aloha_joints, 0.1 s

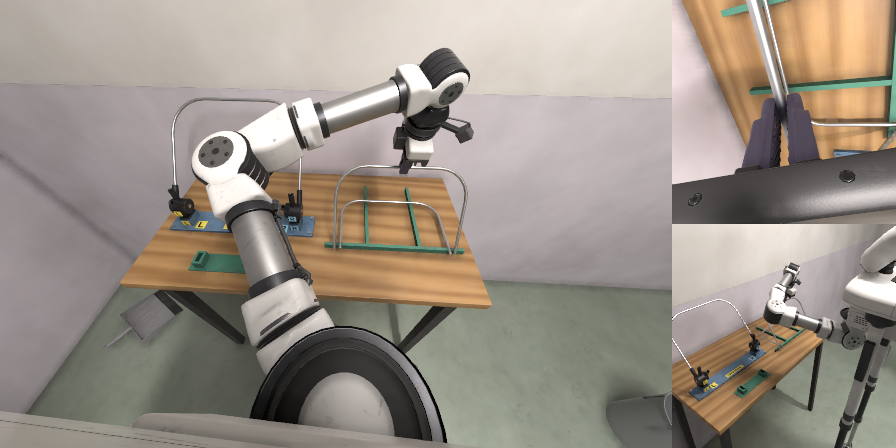R joints -40 103 72 107 89 97 20, 738 -121 213, 30 1 -95, -95 -3 -30, 8. Torso joints 561. Base. Camera 247 7 549, 65 6 -76, 9 -100 0
[-0.694, 1.803, 1.255, 1.868, 1.545, 1.700, 0.341, 0.07, 0.561, 0.000, 0.000, 0.000]

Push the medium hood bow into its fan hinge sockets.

[-0.730, 1.851, 1.184, 1.946, 1.436, 1.742, 0.272, 0.06, 0.561, 0.000, 0.000, 0.000]
